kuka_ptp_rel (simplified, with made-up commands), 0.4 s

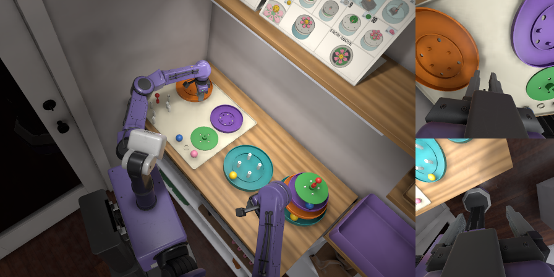R joints 152 52 67 109 2 -132 104, 370 -206 366, 0 0 -100, 0 -100 0, 94. L joints 115 66 49 65 -45 -94 11, 527 568 72, 0 0 -100, -18 -98 0, 23. Torso joints 741. Base. Camera 5 -383 1367, 29 45 -84, 90 -43 8

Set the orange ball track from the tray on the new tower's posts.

R: PTP_REL {A1 0.01, A2 -0.07, A3 0.02, A4 0.00, A5 0.02, A6 0.03, A7 0.03}
L: PTP_REL {A1 -3.64, A2 -1.37, A3 -0.36, A4 -4.03, A5 0.97, A6 3.32, A7 -4.55}
